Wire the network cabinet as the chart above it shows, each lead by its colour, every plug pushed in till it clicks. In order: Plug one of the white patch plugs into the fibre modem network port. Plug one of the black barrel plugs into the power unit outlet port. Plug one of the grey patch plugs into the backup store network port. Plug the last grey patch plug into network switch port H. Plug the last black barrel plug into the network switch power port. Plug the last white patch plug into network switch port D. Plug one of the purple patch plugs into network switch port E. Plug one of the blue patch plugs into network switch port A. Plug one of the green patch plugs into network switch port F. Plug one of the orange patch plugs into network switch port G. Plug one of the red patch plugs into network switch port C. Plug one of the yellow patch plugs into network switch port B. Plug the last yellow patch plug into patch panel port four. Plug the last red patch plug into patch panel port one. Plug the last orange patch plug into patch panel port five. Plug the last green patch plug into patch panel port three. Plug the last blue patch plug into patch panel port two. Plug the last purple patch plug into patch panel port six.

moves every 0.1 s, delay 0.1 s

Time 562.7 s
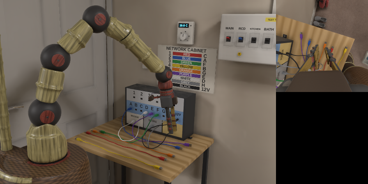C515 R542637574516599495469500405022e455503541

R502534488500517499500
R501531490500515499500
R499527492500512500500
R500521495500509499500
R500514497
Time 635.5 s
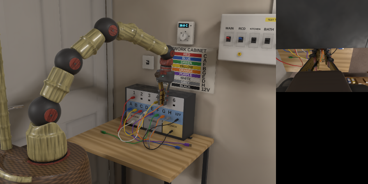C515 R535617630495600500582504442012e462514566

hold
hold
R497498499500500500510
R497498499500500500509
hold
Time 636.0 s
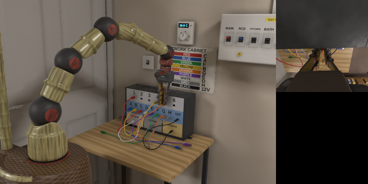C515 R535617630496600500582503442012e461513565

hold
hold
hold
R499497499
R499493499
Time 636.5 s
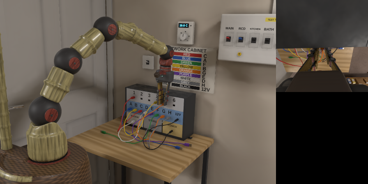C515 R535616630496600500582504442022e461513565

R495487498501498500500
R488481496501495500500
R478479495501491499500
R467480496501487498500
R457486497501484498500
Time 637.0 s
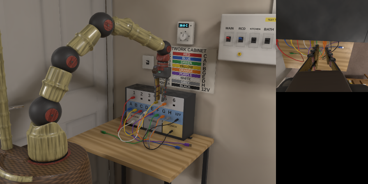C515 R529609629496600501587504450021e457509562

R450492499502482499500
R447496502502481499500
R446498504502480499500
R446498506502480500500
R446499507502481500500
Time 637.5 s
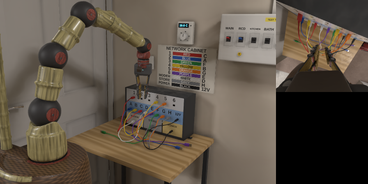C515 R506607629499600504598502478022e440498555

R447499509503481500500
R448501510503480501500
R450505510503480501500
R452511510502481501500
R457519509502481501500
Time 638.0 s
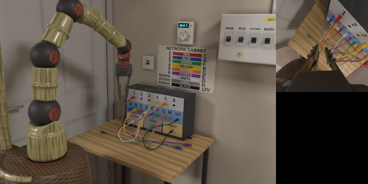C515 R476609635498600508599501517021e427493550

R464528508503481501500
R471537506503481502500
R478544504503481502500
R482548503503480502500
R484549502503480501500
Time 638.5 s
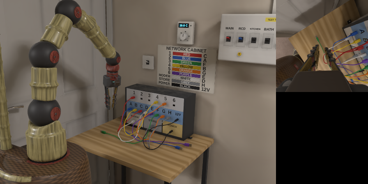C515 R459627639493599510587501550021e424496555

R484548501503482501500
R485547501503483502500
R488542500503485502500
R492535500502489501500
R496524499502494500500
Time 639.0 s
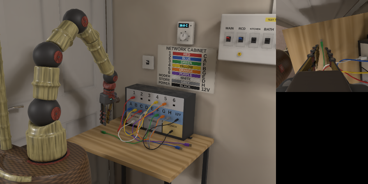C515 R451652640487599510567501574021e429505567

R498514499501497500500
R500506498
R500501499
hold
hold
hold
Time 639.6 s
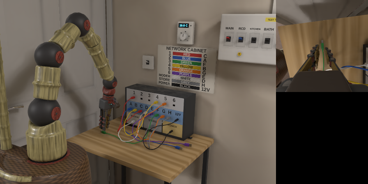C515 R451658640487599510564501577022e430509571

R501499499
R502499498
hold
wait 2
R501502499501499500500
R502508500501498500500
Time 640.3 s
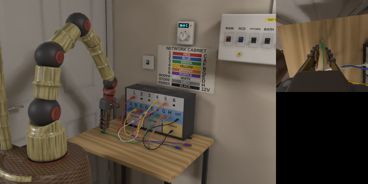C515 R451658640487599510564501577022e430509571

R502514500
R502516500501499500500
R501513499
R501507498
hold
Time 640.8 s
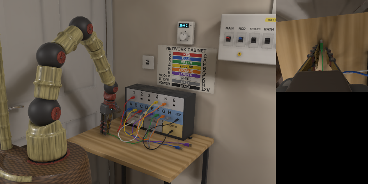C515 R452665640486598511562500578022e433513574

hold
R500499499500500500478
hold
hold
hold
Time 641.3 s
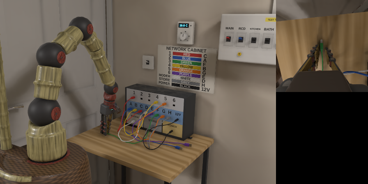C515 R452665640486598511563500578021e433514575

hold
hold
hold
hold
hold
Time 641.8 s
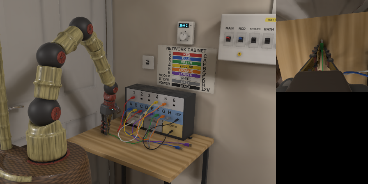C515 R452665640486598511563500578011e433514575

hold
R500498498
R498495498
R495492497499499500500
R486489497498496502500
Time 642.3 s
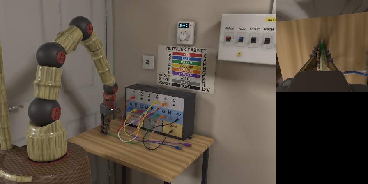C515 R451665640486598511562500578010e432513574

R476488497496493504500
R464489498493489505500
R457491498491486506500
R456494497489485506500
R460496494489486506500
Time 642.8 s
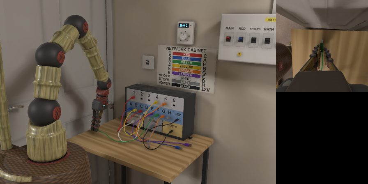C515 R435660639479598497547513587010e427512576

R468499486489486506500
R476501481489485506500
R483504476489485505500
R487505476489486503500
R490507480491489502500
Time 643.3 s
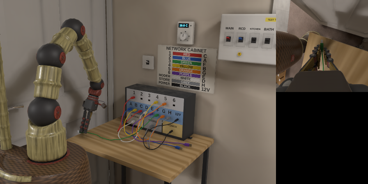C515 R421661631475593472522534592010e422516584

R492507485493492502500
R496506491496496501500
R499504495499498500510
R500502498500499500508
hold
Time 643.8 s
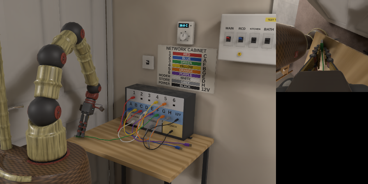C515 R418665626477589461512542590010e420520589

hold
hold
hold
R500498499501501500505
R501498499505501499500
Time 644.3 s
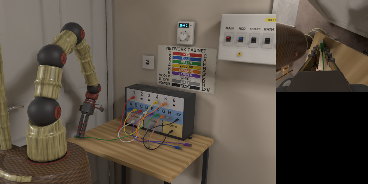C515 R418665626477589461512542590018e420520589

R501498499510500499511
R500498498515500498500
R500497499517500498510
R500497499517500498500
R500497499517500498507
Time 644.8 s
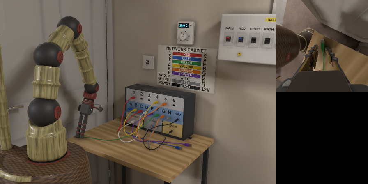C515 R418664626479596482513521597035e419513580

R501498499516500497500
R501497499513500498500
R500497499508500499500
hold
hold
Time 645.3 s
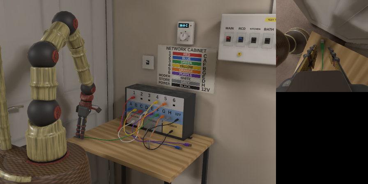C515 R418664626482598503513499599040e417508569

hold
hold
hold
R500500499500500500493
R500501500500501500486
R500501500
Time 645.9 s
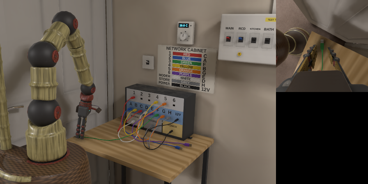C515 R418664626482598503513500599040e417508569

R500500500
R500500500
R500499499500500500467
hold
hold
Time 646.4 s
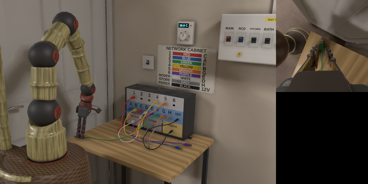C515 R418665627482598503514500599019e417509570

hold
hold
hold
hold
hold
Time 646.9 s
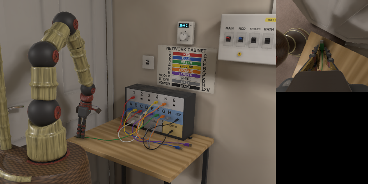C515 R418665627482598503514500599013e417509570

R500497499
R500493499
R502487499500502500500
R504481499500504500500
R508475500500507500500
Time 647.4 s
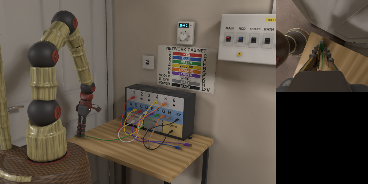C515 R418662627483598503516500599012e417507568

R513471500500511500500
R518470500500514500500
R522471501500517500500
R525472501500519500500
R526472501500519500500
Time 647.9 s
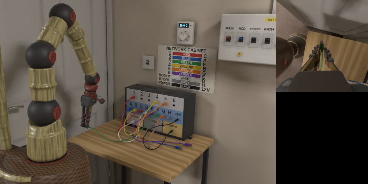C515 R425649627483598507536499593012e417500558

R526472500499519500500
R526472500499519500500
R526473500500519500500
R526473500500519499500
R526472500500519499500
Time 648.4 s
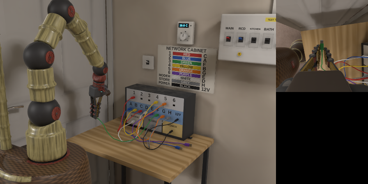C515 R439636628486598512565500576012e418495550

R526472500500519500500
R527474500499519500500
R528475501499519500500
R529477501500519500500
R531479500500519500500
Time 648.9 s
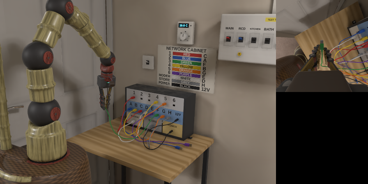C515 R454621629492598516589500546012e419492544

R532481500500520499500
R533482501500520499500
R533482502500519499500
R534482503500519500500
R534483503500519500500
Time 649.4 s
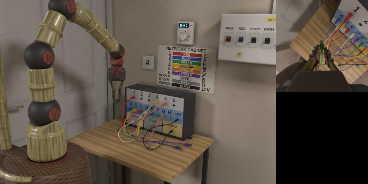C515 R471612630498598518599500512012e421491542

R534485503500519500500
R534487504500519499500
R534491504500519499500
R534494506500519499500
R535498507500519499500
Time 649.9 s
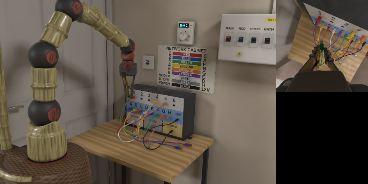C515 R489606633504598517597500478012e427492546

R533503508500519499500
R530507507500519499500
R525512507501517499500
R519515508501513499500
R513516508500509500500
